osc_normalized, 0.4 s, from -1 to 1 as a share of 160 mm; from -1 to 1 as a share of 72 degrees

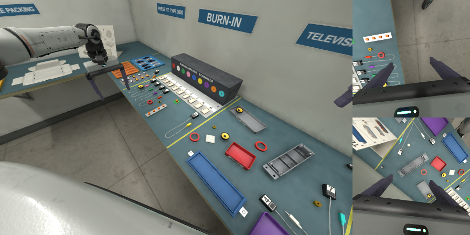R 519 -396 323, -1 0 -100, 0 100 0, 128. L 543 490 155, 0 0 -100, -84 54 0, 128. Base. Camera 149 25 529, 64 21 -74, 31 -95 0

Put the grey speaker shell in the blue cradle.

[-0.001, -0.006, -0.003, 0.000, 0.000, 0.000, -1.00, 0.007, -0.010, -0.003, 0.000, 0.000, 0.000, -1.00, -0.021, 0.000, -0.003]
